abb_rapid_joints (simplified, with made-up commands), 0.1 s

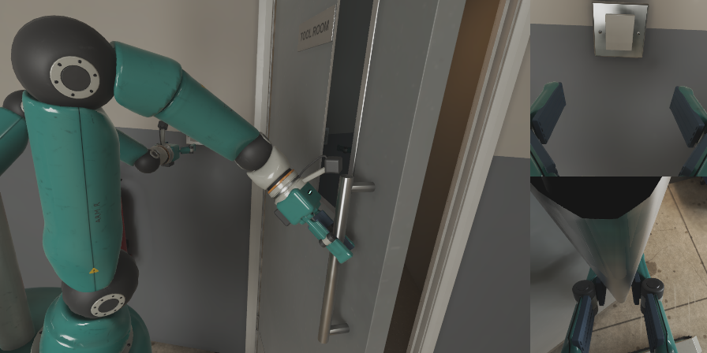R joints 43 -21 130 -78 55 104, 158 -587 1140, -19 -75 -64, -97 24 0, 21. L joints -33 48 92 -140 58 136, 696 -50 1175, 100 1 1, 1 -100 0, 96. Torso joints 566. Camera -288 -503 1400, 94 12 -30, 15 -99 5
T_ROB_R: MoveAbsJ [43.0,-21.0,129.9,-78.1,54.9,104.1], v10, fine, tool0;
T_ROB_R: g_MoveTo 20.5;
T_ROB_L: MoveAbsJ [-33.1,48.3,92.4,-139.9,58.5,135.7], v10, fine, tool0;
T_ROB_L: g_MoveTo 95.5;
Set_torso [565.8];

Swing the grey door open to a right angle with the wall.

T_ROB_R: MoveAbsJ [31.5,-24.2,134.8,-74.1,69.8,112.5], v500, fine, tool0;
T_ROB_R: g_MoveTo 0.0;
T_ROB_L: MoveAbsJ [-33.0,48.2,92.5,-140.1,58.4,135.9], v10, fine, tool0;
